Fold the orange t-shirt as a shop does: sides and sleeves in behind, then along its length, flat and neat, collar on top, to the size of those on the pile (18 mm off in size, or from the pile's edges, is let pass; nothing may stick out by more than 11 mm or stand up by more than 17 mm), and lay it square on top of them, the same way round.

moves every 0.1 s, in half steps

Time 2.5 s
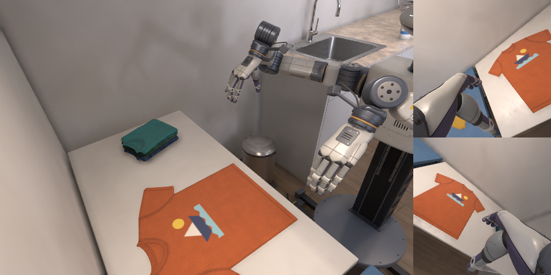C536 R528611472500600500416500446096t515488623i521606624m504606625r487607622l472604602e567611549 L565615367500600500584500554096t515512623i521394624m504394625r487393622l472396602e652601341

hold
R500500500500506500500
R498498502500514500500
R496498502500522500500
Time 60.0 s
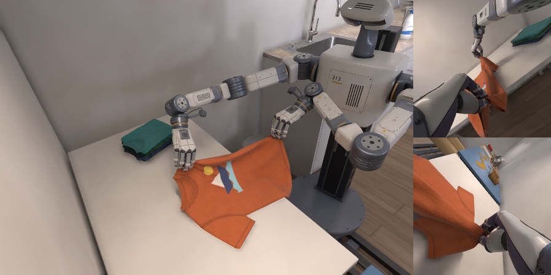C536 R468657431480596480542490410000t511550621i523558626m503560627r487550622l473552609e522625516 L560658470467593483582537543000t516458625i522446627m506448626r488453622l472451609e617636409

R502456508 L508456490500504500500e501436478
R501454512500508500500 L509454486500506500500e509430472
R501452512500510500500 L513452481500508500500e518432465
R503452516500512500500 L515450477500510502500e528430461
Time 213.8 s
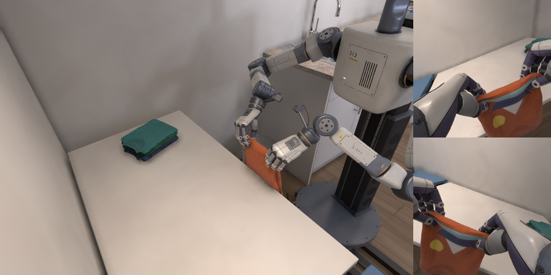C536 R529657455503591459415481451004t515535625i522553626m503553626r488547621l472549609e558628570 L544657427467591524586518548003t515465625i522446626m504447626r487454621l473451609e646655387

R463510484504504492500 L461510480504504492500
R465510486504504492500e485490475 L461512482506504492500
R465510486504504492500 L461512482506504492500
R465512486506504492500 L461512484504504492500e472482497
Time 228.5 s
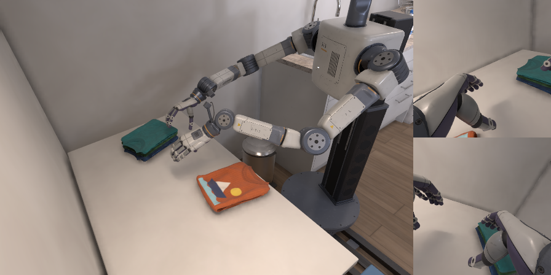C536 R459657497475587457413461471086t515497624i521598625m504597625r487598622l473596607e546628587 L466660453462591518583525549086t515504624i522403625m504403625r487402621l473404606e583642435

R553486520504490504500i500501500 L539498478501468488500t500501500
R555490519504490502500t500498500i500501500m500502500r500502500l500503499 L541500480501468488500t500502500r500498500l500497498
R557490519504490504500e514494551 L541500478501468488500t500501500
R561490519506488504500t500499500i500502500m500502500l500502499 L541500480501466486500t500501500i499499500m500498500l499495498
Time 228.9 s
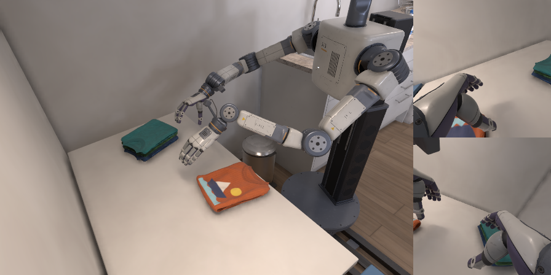C536 R470655501476588459416460464090t515494624i521599625m504599625r487600622l473598605e550628598 L474660448466593511572518567089t515506624i522401625m504401625r487400622l473404607e585645436

R565492519506488504500 L543502478501466486500t500501500
R565492517504488504500t500498500m500502500r500502500 L543502480499466486500t500502500i500498500r500498500
R565494517504488504500t500499500 L543506478499466486500l500498499
R565496517506488504500t500498500i500501500l500501499 L541506480501466486500t500501500i500498500m500498500l500498499e498498506
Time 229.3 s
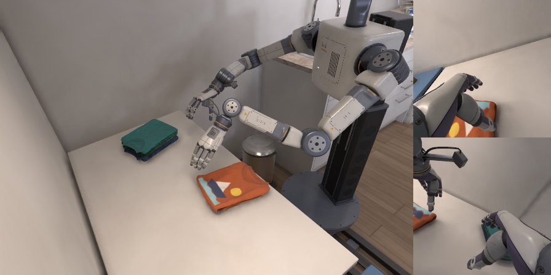C536 R483653505476588460421458456093t515493624i521601625m504601625r487601622l472600604e554628608 L484661443473596504554512583093t515508624i521399625m504400625r487399622l472400605e585646438

R563498517506488504500t500499500 L541506480501466488500i500499500e498498504
R565500515506488504500t500499500i500502500m500502500r500502500l500502499 L543506480501466488500t500501500i500499500m500498500r501498500
R563500515504490504500 L543510482501466486500
R561500513504490504500t500499500l499504498 L541510482501466486500t500502500i500499500m500498500r500498500l500499499
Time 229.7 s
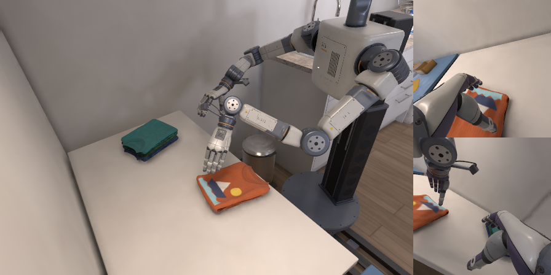C536 R497653508476589462426458448096t515491624i522603625m504603625r487603622l473601604e559627616 L493662439481598500533507594096t515509624i521397625m504398625r488397622l472398604e585646440

R557502513504490504500 L539512482501468488500
R555502511506490504500t500498500i500501500m500502500r500502500 L537512482501470488500i500499500r500498500l500498499
R552504510506490504500 L537514484501470488500t500501500r500499500
R548504508504492504500t500498500i500502500l500501499 L535514484499470488500t500502500i500498500m500498500r500498500
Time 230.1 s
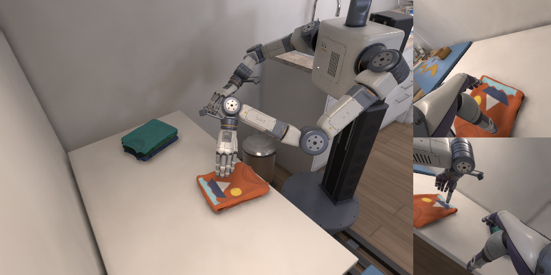C536 R508653511476590463431457442096t515489624i522604625m504604625r487605622l472603603e563626622 L501665436489599498511504599096t515510624i521397625m504396626r488395622l472398603e585647442

R544506508502492502500 L533516486499472488500r500499500e502512542
R538504508502492502500t500499500m500502500r500501500l500502499 L531516487502472490500i500498499r500498500l500499499e503520572
R534502506502494502500 L530520493502474490500t500501500r500499500e502518578
R528504505502496502500i500502499 L526522493500476490500i500499500e501510562
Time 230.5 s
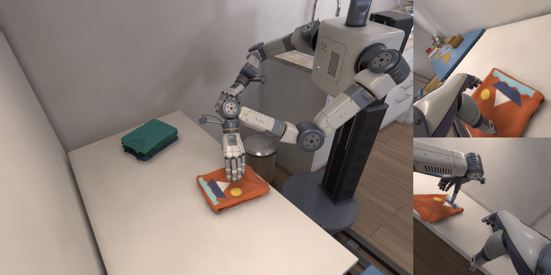C536 R516654513476590464435457437096t515488623i522604625m503606625r487606622l472603603e567626626 L508668433497600498491502600096t515512623i521395624m503394626r487393622l472398604e585650453

R516502501502498500500 L518526493500486494500e503506526
L512532495e510510496
L506534496e511510479
L500536498e507506478
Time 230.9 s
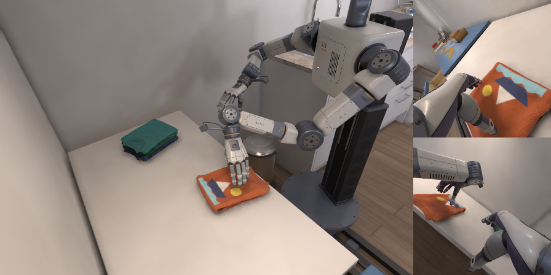C536 R519654513476590464435458437096t515488623i521602626m503606625r487606622l472604602e567626626 L511674432500600497485503599096t515512623i521394624m503394626r487393622l472399604e587652455

L498536500e505502476
L500536502e505502478
L502534500e505504488
R500500500 L500534500500500500500e506506498
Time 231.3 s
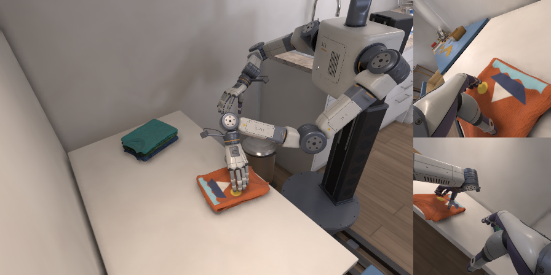C536 R518654513476590464435458437096t515488623i521602626m503606625r487606622l472604602e567626626 L511682432500600497485503599096t515512623i521394624m503394626r487393622l472399604e588652451

L500522500
hold
L500500500
hold
hold
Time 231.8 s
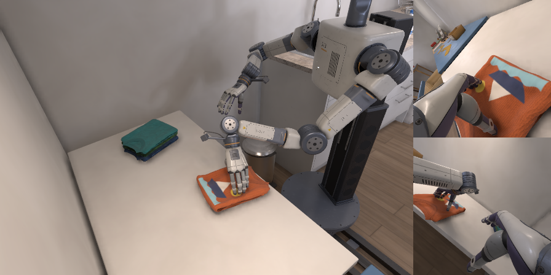C536 R518654513476590464435458437096t515488623i521602626m503606625r487606622l472604602e567626626 L511684432500600497485503599096t515512623i521394624m503394626r487393622l472399604e589653451

hold
L500504500
hold
L500506500
L500504500
